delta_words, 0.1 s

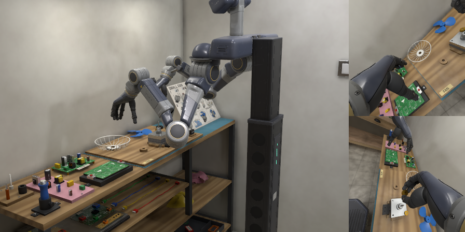R -80 418 1909, 8 98 -16, -87 -1 -50, 12, tips 15 34 123, 23 60 125, 6 61 125, -10 43 56, -22 42 51. L -221 435 1690, 0 100 0, 71 0 -70, 96, tips 15 9 124, 21 -102 125, 4 -102 125, -12 -103 122, -27 -100 105. Base. Camera 1476, 0 24 97, 100 2 0

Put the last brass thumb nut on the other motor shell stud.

R right 2 down 39 near 5 ccw 9 close 12t502510497i498491497m500498499r500500500l501499501 L right 0 tipaway 0 close 1t500500500i500499500m500500500r500500500l500498500 B500500500
